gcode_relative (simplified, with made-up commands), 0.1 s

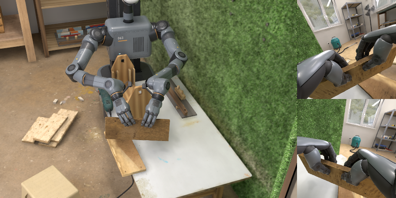R 765 -130 483, 34 42 -84, 94 -23 26, 10, tips 17 33 123, 25 59 125, 6 59 125, -14 59 120. L 783 -71 474, 14 -42 -90, -93 27 -27, 10, tips 16 -32 123, 25 -59 124, 6 -58 125, -14 -58 121. Base. Camera 2218 -427 1711, -78 20 -59, 24 97 1

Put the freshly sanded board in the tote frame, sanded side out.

T1 G91 G1 X0.0 Y0.0 Z0.0 A0.0 B0.0 C0.0 S0.0
T1 M100 (thumb) -2.0 -18.0 8.0
T1 M100 (index) 1.0 11.0 4.0
T1 M100 (middle) 0.0 4.0 2.0
T1 M100 (ring) 0.0 2.0 1.0
T2 G91 G1 X0.0 Y0.0 Z0.0 A0.0 B0.0 C0.0 S0.0
